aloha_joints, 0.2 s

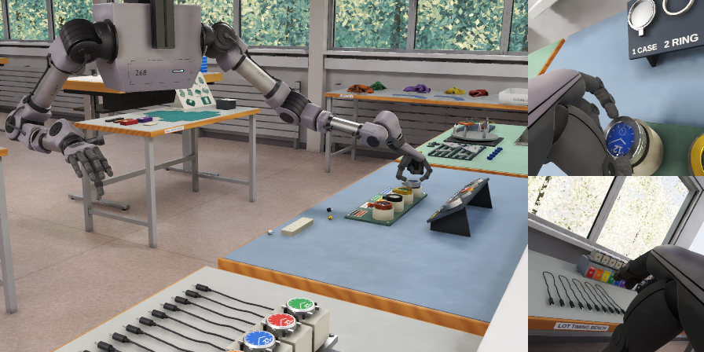R joints -42 22 135 -25 -22 55, 363 -300 190, 61 13 -78, 79 -16 59, 96, tips 15 -12 123, 26 105 124, 5 106 125, -16 106 122, -40 102 103. L joints 15 45 56 14 -55 53, 441 749 57, 0 1 -100, -42 -91 -1, 27, tips 15 -17 110, 23 -75 111, 5 -43 74, -11 -40 66, -27 -37 59. Torso joints 547. Base. Camera 1738 -786 563, -79 56 -24, 58 82 1
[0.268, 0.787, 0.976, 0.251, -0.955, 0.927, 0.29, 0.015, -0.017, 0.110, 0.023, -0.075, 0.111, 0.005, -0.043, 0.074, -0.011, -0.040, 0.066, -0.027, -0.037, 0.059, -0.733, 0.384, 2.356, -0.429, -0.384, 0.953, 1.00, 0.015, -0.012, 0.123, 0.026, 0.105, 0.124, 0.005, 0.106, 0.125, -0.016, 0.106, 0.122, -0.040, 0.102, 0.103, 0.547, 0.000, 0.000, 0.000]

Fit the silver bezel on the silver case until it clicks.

[0.225, 0.800, 1.040, 0.283, -0.973, 0.918, 0.20, 0.016, -0.023, 0.108, 0.023, -0.071, 0.109, 0.005, -0.043, 0.071, -0.011, -0.040, 0.063, -0.027, -0.037, 0.057, -0.734, 0.386, 2.355, -0.434, -0.383, 0.960, 1.00, 0.015, -0.012, 0.123, 0.026, 0.105, 0.124, 0.005, 0.106, 0.125, -0.016, 0.106, 0.122, -0.040, 0.102, 0.103, 0.547, 0.000, 0.000, 0.000]
